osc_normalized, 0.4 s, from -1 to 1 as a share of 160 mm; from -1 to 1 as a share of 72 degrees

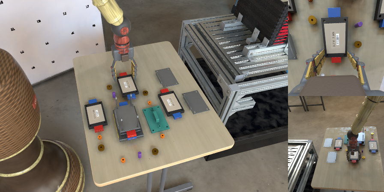R 594 146 735, 0 0 -100, -99 -11 0, 79. Camera 512 -713 1538, 14 66 -74, 98 -20 1

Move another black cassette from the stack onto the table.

[0.000, -0.003, -0.078, 0.000, 0.000, 0.000, -0.04]
